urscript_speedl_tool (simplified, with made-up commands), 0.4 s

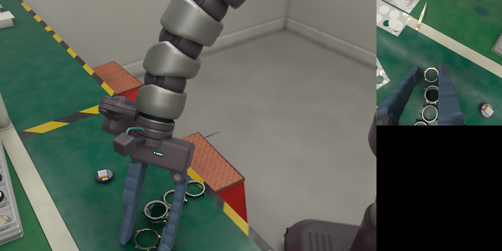R -103 545 410, -24 86 -46, -95 -11 29, 55. Camera 1316, 0 60 80, 100 0 0

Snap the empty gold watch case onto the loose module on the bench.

speedl(in_tool([-0.002, 0.000, 0.003, -0.01, 0.01, -0.01]), a=5)
rq_move(191)
